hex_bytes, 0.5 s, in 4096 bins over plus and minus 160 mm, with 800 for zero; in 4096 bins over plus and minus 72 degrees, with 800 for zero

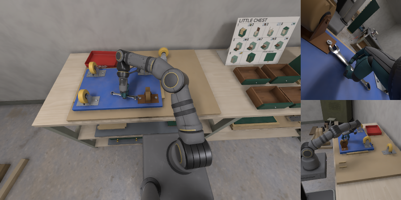R -140 540 367, -1 99 -12, -13 -12 -98, 3, tips 15 26 91, 15 48 92, 5 37 53. Base. Camera 591, 0 84 54, 100 0 0

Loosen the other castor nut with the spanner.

80C7F17FE8008047EBFFF800800800800800800800800800800800800
